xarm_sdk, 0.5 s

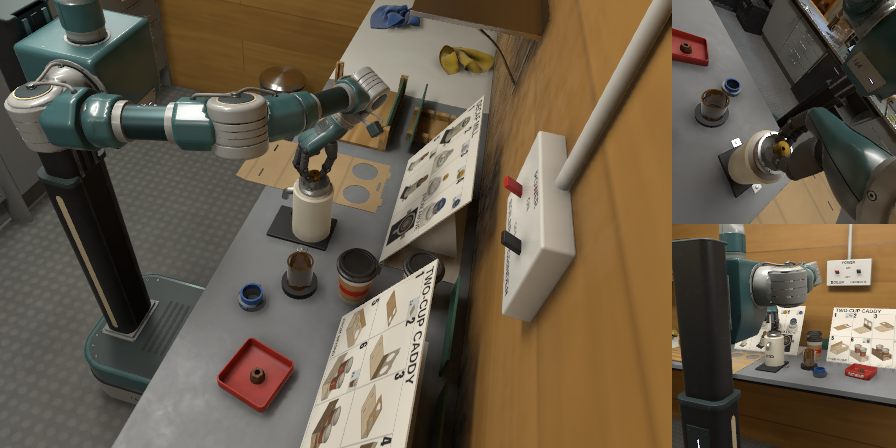R 489 79 190, -1 -2 -100, -84 -54 1, 15, tips 16 32 124, 25 62 125, 6 62 125, -10 43 56, -22 42 51. Base. Camera 690 -745 912, -12 68 -72, 96 25 8
arm.set_servo_cartesian([489.1, 78.8, 189.8, 179.2, -0.5, -57.3])
arm.set_gripper_position(130)
arm.move_thumb(16.3, 32.2, 123.9)
arm.move_index(24.8, 61.9, 124.9)
arm.move_middle(5.6, 61.8, 125.0)
arm.move_ring(-10.1, 42.9, 55.8)
arm.move_little(-22.1, 42.3, 50.9)
base.move(0.0, 0.0, 0.0)

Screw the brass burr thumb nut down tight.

arm.set_servo_cartesian([487.1, 77.9, 190.2, 179.8, -0.5, -121.5])
arm.set_gripper_position(3)
arm.move_thumb(18.3, 57.8, 113.5)
arm.move_index(22.0, 50.2, 120.8)
arm.move_middle(5.4, 49.4, 119.1)
arm.move_ring(-10.4, 42.4, 56.0)
arm.move_little(-21.5, 41.9, 51.1)
